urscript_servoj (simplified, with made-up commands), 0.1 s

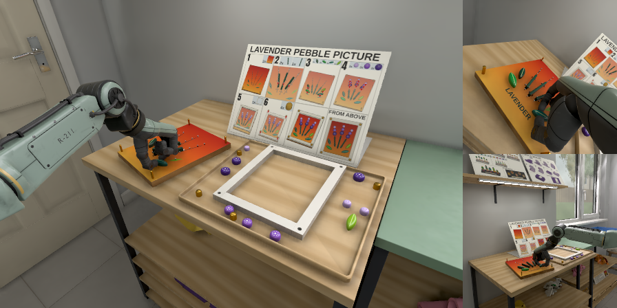R joints -8 -8 106 -9 -62 15, 523 52 21, 0 0 -100, 100 -9 0, 4, tips 22 39 129, 25 70 132, 8 54 76, -13 52 68. Torso joints 716. Base. Camera 50 -395 416, 77 37 -52, 40 -91 -6
servoj([-0.1364, -0.1447, 1.8494, -0.1549, -1.0753, 0.2555])
rq_move(247)
set_thumb([0.022, 0.039, 0.129])
set_index([0.025, 0.070, 0.132])
set_middle([0.008, 0.054, 0.076])
set_ring([-0.013, 0.052, 0.068])
set_torso([0.716])
set_base([0.000, 0.000, 0.0000])

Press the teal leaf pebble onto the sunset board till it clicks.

servoj([-0.1365, -0.1431, 1.8471, -0.1553, -1.0759, 0.2557])
rq_move(244)
set_thumb([0.022, 0.038, 0.129])
set_index([0.025, 0.071, 0.132])
set_base([0.000, 0.000, 0.0002])
